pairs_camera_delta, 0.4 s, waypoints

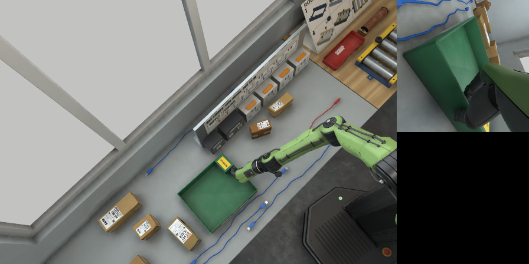R 184 186 1602, -27 -9 96, -73 66 -15, 0, tips 15 34 124, 22 47 125, 5 48 124, -13 48 122. Base. Camera 1621, -15 -33 -93

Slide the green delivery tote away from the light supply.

position x=-28 y=+24 z=-4 rotation rx=+0.6 ry=-1.3 rz=+0.3 thumb thumb_x=+3 thumb_y=+27 thumb_z=-11 index index_x=-3 index_y=-15 index_z=-7 middle middle_x=+0 middle_y=-5 middle_z=-2 ring ring_x=+1 ring_y=-6 ring_z=-3 | base forward=+0 left=+0 turn_left=+0.0
